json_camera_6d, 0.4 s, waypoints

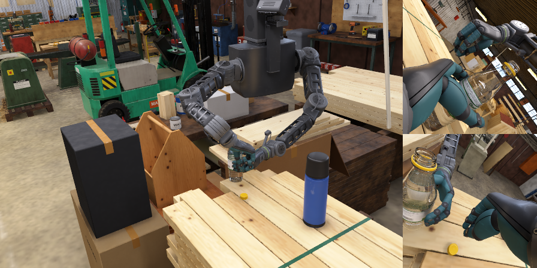R 168 131 1395, 8 91 41, 96 -18 22, 0, tips 15 41 125, 24 54 126, 6 54 126, -10 40 66. L 141 104 1520, -100 5 3, 1 -41 91, 84, tips 15 3 124, 21 -97 125, 4 -96 125, -13 -97 122. Base. Camera 2090, -8 -91 -40
{"right": {"position": [0.168, 0.131, 1.395], "rotation": [-0.274, -0.375, 0.885, 0.959, -0.180, 0.220], "gripper": 0.000, "thumb": [0.015, 0.041, 0.125], "index": [0.024, 0.054, 0.126], "middle": [0.006, 0.054, 0.126], "ring": [-0.010, 0.040, 0.066]}, "left": {"position": [0.141, 0.104, 1.520], "rotation": [-0.060, -0.912, -0.405, 0.009, -0.406, 0.914], "gripper": 0.084, "thumb": [0.015, 0.003, 0.124], "index": [0.021, -0.097, 0.125], "middle": [0.004, -0.096, 0.125], "ring": [-0.013, -0.097, 0.122]}, "base": [0.000, 0.000, 0.000]}

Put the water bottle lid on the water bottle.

{"right": {"position": [0.168, 0.134, 1.396], "rotation": [-0.274, -0.376, 0.885, 0.959, -0.181, 0.220], "gripper": 0.010, "thumb": [0.015, 0.031, 0.125], "index": [0.025, 0.064, 0.126], "middle": [0.006, 0.066, 0.126], "ring": [-0.010, 0.040, 0.065]}, "left": {"position": [0.141, 0.104, 1.520], "rotation": [-0.060, -0.912, -0.405, 0.009, -0.406, 0.914], "gripper": 0.084, "thumb": [0.015, 0.002, 0.124], "index": [0.021, -0.096, 0.125], "middle": [0.004, -0.096, 0.125], "ring": [-0.013, -0.097, 0.122]}, "base": [0.000, 0.000, 0.000]}
